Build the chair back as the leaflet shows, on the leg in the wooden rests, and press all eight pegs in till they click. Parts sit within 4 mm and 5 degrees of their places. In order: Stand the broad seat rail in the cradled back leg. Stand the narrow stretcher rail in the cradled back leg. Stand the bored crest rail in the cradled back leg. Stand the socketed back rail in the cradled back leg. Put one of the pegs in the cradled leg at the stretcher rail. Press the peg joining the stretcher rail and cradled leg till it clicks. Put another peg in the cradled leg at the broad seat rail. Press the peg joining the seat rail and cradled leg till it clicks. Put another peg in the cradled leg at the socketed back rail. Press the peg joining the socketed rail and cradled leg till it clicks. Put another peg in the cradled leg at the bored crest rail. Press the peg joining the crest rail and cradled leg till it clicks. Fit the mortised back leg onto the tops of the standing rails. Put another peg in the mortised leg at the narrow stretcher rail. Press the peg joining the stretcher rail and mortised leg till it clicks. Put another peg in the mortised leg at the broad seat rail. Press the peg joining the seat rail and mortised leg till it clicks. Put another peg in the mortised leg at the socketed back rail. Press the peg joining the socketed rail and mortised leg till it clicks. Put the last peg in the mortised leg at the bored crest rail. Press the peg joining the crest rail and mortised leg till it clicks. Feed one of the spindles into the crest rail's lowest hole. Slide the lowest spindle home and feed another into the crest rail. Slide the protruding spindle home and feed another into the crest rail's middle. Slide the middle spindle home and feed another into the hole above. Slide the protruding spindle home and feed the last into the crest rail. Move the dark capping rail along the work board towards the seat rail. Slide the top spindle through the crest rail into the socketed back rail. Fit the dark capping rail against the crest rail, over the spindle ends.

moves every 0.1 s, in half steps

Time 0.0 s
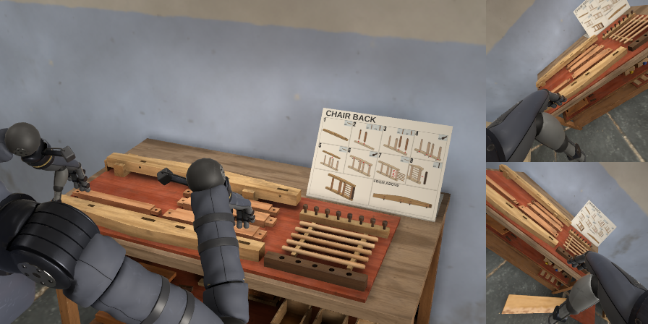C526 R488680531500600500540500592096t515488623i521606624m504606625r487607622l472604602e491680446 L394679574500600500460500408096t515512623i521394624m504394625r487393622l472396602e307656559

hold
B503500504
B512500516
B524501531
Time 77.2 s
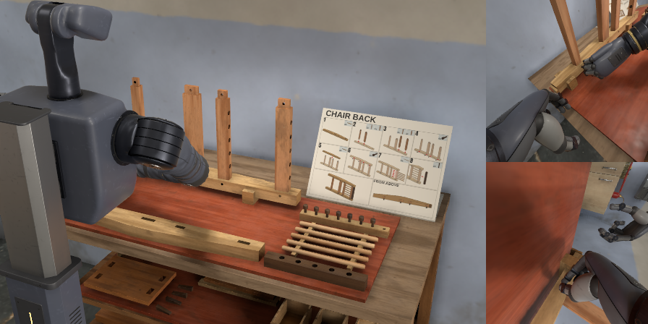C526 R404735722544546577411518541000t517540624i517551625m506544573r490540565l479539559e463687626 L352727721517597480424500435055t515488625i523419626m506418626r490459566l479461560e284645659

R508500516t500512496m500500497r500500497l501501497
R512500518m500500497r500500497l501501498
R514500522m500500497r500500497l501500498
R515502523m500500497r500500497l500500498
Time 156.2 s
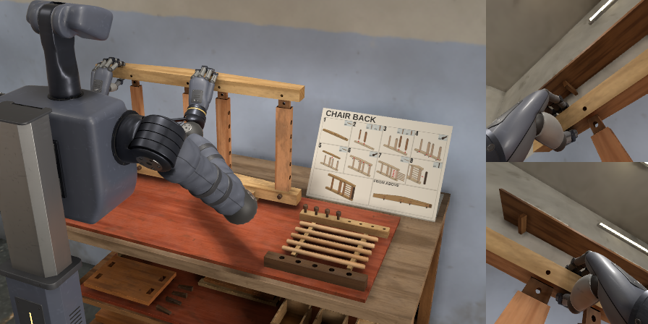C526 R469650709524502597502400501031t515521624i521567626m504568625r488568621l473569609e496699595 L399651738539499592501600501031t515477624i521431626m504431626r487430622l473431609e304658675

R499488498502500499500 L499496498501500494500
R499490498 L498498497
R498494497503500501500 L499500496
R498500497 L498504497
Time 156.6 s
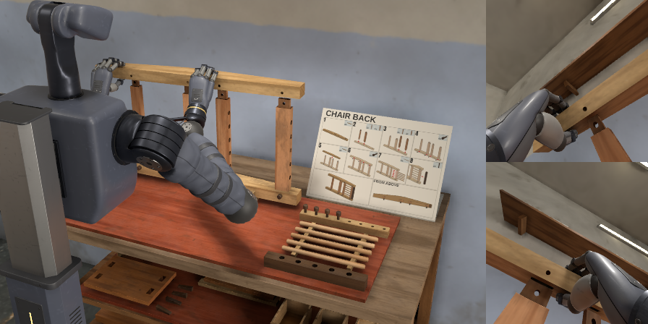C526 R469649709524501597501400501031t515521624i521567626m504568625r488568622l473569609e496698596 L399651738539498592502600501031t515477624i521431626m504431626r487431622l473431609e304658675

R499504498 L499506498501500497500
R499506498 L499510498
R500506500 L500514500
R500506500 L500514500
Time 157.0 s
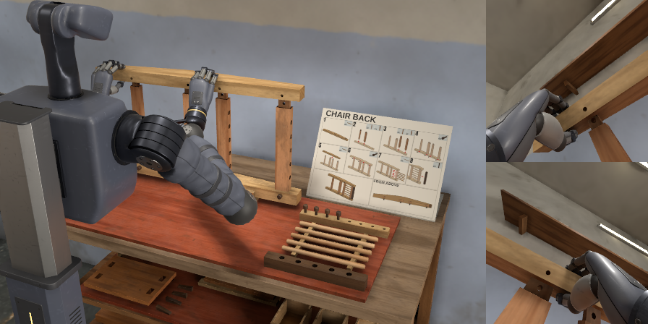C526 R469651710524501597501400501031t515521624i521567626m504568625r488568622l473569609e496699595 L399654738539498592503600501031t515477624i521432626m504431626r487431622l473431609e305659675

R499504498 L499506498502500499500
R499504496 L499504496
R499504496 L499504496
R501508497 L501506497i499518494
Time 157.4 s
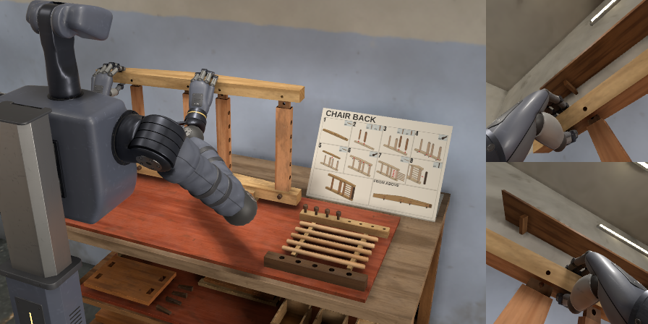C526 R469653709524500597501400500031t515522624i521567626m504568625r488569622l473569609e496699595 L399655738540497592502600502031t516478624i521432626m504432626r487432622l473432609e305660675

R499512498 L502506499
R501514497 L502506499
R501496497501500502500 L501498497500500500500
Rt507535487i499484495m500492497r500494498l500497500
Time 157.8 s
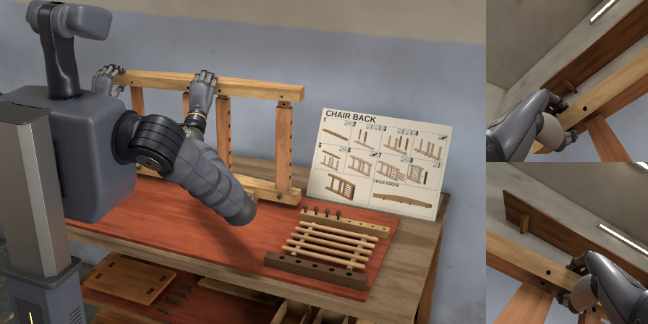C526 R469653709524500597500400500031t515522624i521568626m504569626r488570622l473570609e496700594 L399656738540498592502600502031t516478624i521432626m504432626r487432622l473432609e306661675

hold
hold
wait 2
R501496497501500504500t507537486i499484495m500492498
R499494498 L501496497
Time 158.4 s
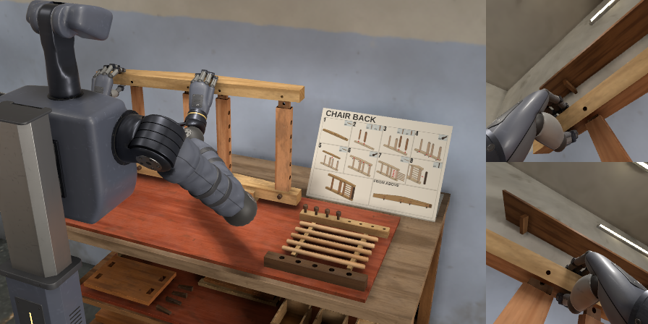C526 R469653709524501597501400500031t515522624i521567625m504569625r487570621l473570609e495700594 L399656738540498592502600502031t516478624i521432626m504432626r487432622l473432609e305661675

R499492498t507538485 L501492497503500501500
R501490497502500503500 L501488497
R499490496 L501488497
R499490496502500503500 L501488497
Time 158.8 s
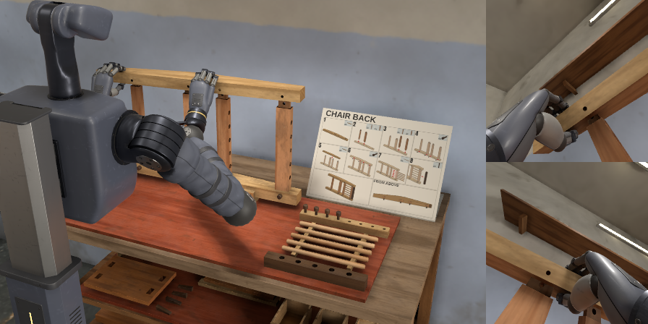C526 R469653709524501597502400500031t515522624i521567625m504569625r487569621l473570609e495700595 L399655738540497592501600502031t516478624i521432626m504432626r487432622l473432609e305660675

R499490496 L501488497501500502500
R498490497502500503500t507537486r501496499 L499488496
R498490497 L498490497
R499494496502500503500 Lt502464487i499519494m501510496l501502500
